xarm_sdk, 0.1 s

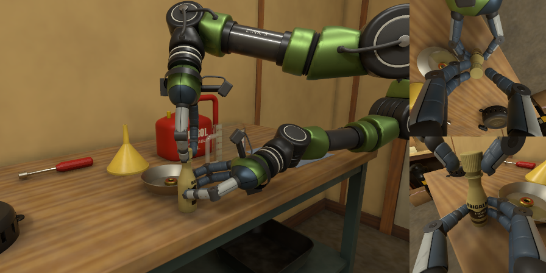R 726 124 45, 95 17 -27, 17 -99 0, 28, tips 0 -23 144, 12 23 146, -12 23 146. L 733 127 121, 0 1 -100, -5 100 1, 25, tips 0 22 145, 12 -20 147, -12 -20 146. Camera 643 608 266, 11 -97 -23, -99 -11 -1
right.set_servo_cartesian([726.0, 124.0, 44.5, -179.9, -74.5, 9.8])
right.set_gripper_position(191)
right.move_thumb(0.0, -22.5, 144.4)
right.move_index(11.5, 22.8, 146.2)
right.move_middle(-11.5, 23.1, 146.4)
left.set_servo_cartesian([733.4, 127.1, 121.5, 179.6, 0.3, -177.4])
left.set_gripper_position(168)
left.move_thumb(0.0, 21.6, 145.0)
left.move_index(11.5, -20.5, 146.7)
left.move_middle(-11.5, -20.3, 146.3)

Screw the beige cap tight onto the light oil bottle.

right.set_servo_cartesian([726.1, 124.0, 44.0, -179.9, -74.5, 9.8])
right.set_gripper_position(93)
right.move_thumb(0.0, 0.3, 135.4)
right.move_index(11.5, 4.8, 139.7)
right.move_middle(-11.5, 4.6, 139.8)
left.set_servo_cartesian([733.7, 127.6, 121.4, 179.7, 0.1, -174.5])
left.set_gripper_position(170)
left.move_thumb(0.0, 22.0, 145.9)
left.move_index(11.5, -20.6, 146.7)
left.move_middle(-11.5, -20.5, 146.2)
